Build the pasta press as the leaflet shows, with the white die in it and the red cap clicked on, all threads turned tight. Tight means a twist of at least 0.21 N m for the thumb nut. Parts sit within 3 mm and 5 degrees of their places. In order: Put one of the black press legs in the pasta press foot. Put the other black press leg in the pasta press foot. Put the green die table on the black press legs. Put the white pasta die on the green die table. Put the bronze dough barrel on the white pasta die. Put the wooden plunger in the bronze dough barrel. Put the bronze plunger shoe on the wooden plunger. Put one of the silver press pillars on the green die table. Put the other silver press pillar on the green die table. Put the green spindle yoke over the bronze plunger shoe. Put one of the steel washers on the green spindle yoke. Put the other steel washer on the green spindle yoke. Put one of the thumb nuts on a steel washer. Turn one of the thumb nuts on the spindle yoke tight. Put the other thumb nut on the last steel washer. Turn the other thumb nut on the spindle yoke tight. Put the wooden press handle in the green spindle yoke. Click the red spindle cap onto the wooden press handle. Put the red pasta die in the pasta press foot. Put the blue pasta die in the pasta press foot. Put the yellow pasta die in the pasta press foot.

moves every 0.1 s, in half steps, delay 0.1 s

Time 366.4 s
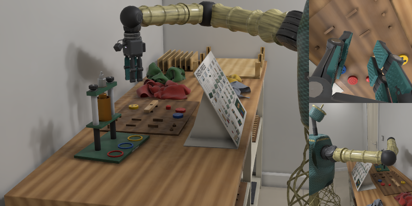C516 R476619742500600500453500588038e561570829

R524538554502464500500
R524538554500464500500
R527538556500464500500
R527538556502464500500
R524540554502464500500
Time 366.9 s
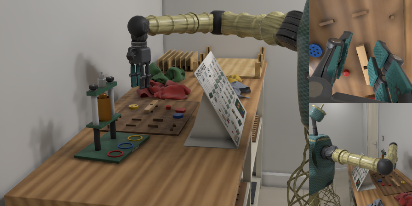C516 R482630758500600500426500567038e575582837

R524540554500466500500
R527538556500466500500
R526536554502464500500e554524516
R524538554502464500500
R521540545502470500500
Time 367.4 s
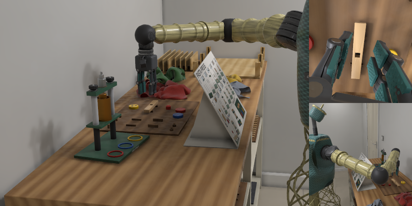C516 R488641774500600500408500538038e589590842

R516538532500478502500
R511530516500488502500
R505516503502496500500
R502506498
hold
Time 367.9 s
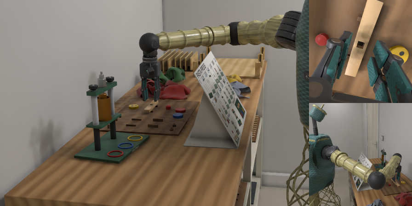C516 R491649781500600500403500525038e594592843

hold
hold
hold
hold
R501498494
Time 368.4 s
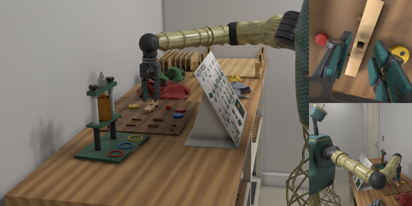C516 R491649781500600501403500525038e593592843

R501500494
hold
R502502498
hold
hold
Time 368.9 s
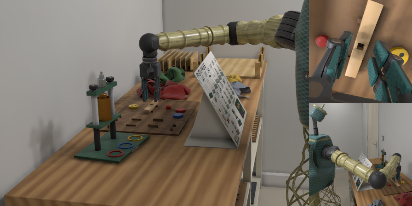C516 R491649780500600501403500525038e593592843

R500516502
R499530504498502500500
R499532504
R500528502
R500520500
